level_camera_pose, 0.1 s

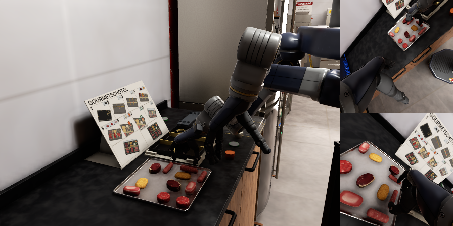R 41 487 918, 0 100 0, -90 0 44, 43, tips 15 7 119, 15 86 120, 6 43 75, -10 40 66, -22 40 59. L 151 286 571, 32 93 -20, 79 -37 -48, 96, tips 15 12 123, 21 -106 124, 4 -106 125, -13 -107 122, -28 -104 102. Base. Camera 549, -1 31 95, 100 3 0
R510622479500600500410500544043t500500500i500500500m500500500r500500500l500500500 L538572393532593480579463452096t500500500i500500500m500500500r500500500l500500500 B500500500

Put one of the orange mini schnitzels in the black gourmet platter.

R510624478500600501411500545043m500501500
